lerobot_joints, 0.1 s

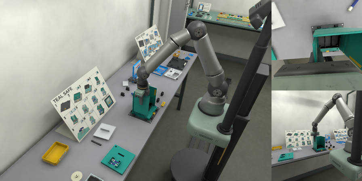R joints -8 25 21 116 -13 42 38, 446 195 134, 0 0 -100, 0 -100 0, 3. Torso joints 522. Camera 50 1105 989, 35 -71 -61, -89 -46 3
{"j1.pos": -7.9, "j2.pos": 25.0, "j3.pos": 21.3, "j4.pos": 115.6, "j5.pos": -13.5, "j6.pos": 41.8, "j7.pos": 37.6, "grip.pos": 3, "t1.pos": 521.9}

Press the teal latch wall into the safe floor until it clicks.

{"j1.pos": -8.0, "j2.pos": 25.4, "j3.pos": 21.1, "j4.pos": 115.6, "j5.pos": -13.7, "j6.pos": 41.3, "j7.pos": 37.7, "grip.pos": 0, "t1.pos": 521.9}
